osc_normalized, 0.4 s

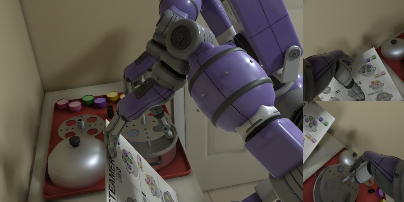R 460 -140 196, 0 0 -100, 100 1 0, 4, tips 15 37 124, 24 57 125, 6 56 125, -10 41 57. L 520 143 275, 0 0 -100, -100 0 0, 96, tips 15 12 123, 21 -106 124, 4 -106 125, -13 -107 122. Base. Camera 610 693 693, -18 -84 -51, -97 25 -7

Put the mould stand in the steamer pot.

[-0.012, 0.000, -0.302, 0.015, -0.038, -0.008, 1.00, 0.000, 0.000, 0.000, 0.000, 0.000, 0.000, 0.000, 0.000, 0.000, 0.000, 0.000, 0.000, 0.000, 0.000, 0.000, 0.000, 0.000, 0.000, -1.00, 0.000, 0.000, 0.000, 0.000, 0.000, 0.000, 0.000, 0.000, 0.000, 0.000, 0.000, 0.000, 0.000, 0.000, 0.000]
